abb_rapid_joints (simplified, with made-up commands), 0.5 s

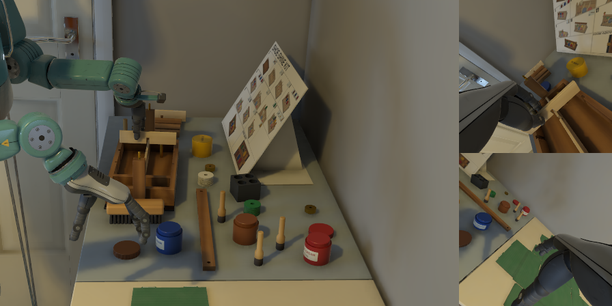R joints -12 45 -1 115 30 -58 22, 385 -369 164, 0 0 -100, 100 0 0, 96, tips 15 -12 123, 24 105 124, 6 106 125. L joints 15 0 -22 84 -34 -107 101, 409 238 99, 1 4 -100, -5 -100 -5, 1, tips 15 -40 125, 24 -56 126, 7 -56 126. Torso joints 456. Base. Camera 481 -1410 800, 9 91 -41, 100 -8 5
T_ROB_R: MoveAbsJ [-11.8,45.5,-1.4,115.3,30.4,-58.4,21.9], v10, fine, tool0;
T_ROB_R: g_MoveTo 96.0;
T_ROB_R: Set_thumb [15.1,-12.0,123.1];
T_ROB_R: Set_index [24.0,105.4,124.3];
T_ROB_R: Set_middle [6.2,106.3,125.3];
T_ROB_L: MoveAbsJ [15.2,-0.2,-22.0,83.8,-34.3,-106.5,101.3], v10, fine, tool0;
T_ROB_L: g_MoveTo 1.1;
T_ROB_L: Set_thumb [15.1,-40.1,124.8];
T_ROB_L: Set_index [24.1,-56.4,125.8];
T_ROB_L: Set_middle [6.5,-56.0,125.7];
Set_torso [456.2];
Set_base [0.0,0.0,0.0];

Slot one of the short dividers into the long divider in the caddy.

T_ROB_R: Set_index [24.1,105.5,124.3];
T_ROB_R: Set_middle [6.1,106.3,125.3];
T_ROB_L: MoveAbsJ [14.6,-0.5,-21.9,82.0,-34.3,-104.8,102.5], v30, fine, tool0;
T_ROB_L: g_MoveTo 0.0;
T_ROB_L: Set_thumb [17.1,-53.1,119.8];
T_ROB_L: Set_index [22.1,-49.4,122.7];
T_ROB_L: Set_middle [5.8,-48.4,122.1];
Set_base [-0.1,0.0,0.0];
